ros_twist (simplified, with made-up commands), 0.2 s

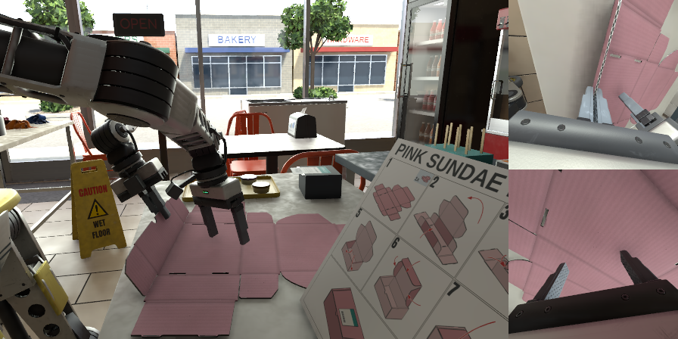R 468 -7 36, 21 -4 -98, -55 82 -15, 90. L 332 92 55, 47 -10 -88, 86 -19 48, 3. Base. Camera 384 -688 357, 20 95 -25, 98 -21 -2

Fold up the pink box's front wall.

right_twist: {linear: {x: -0.022, y: 0.006, z: 0.001}, angular: {x: 0.01, y: 0.02, z: 0.35}}
right_gripper: {position: 0.090}
left_twist: {linear: {x: -0.027, y: -0.054, z: 0.018}, angular: {x: 0.10, y: 0.62, z: 0.39}}
left_gripper: {position: 0.000}
cmd_vel: {linear: {x: 0.000, y: 0.000}, angular: {z: 0.00}}
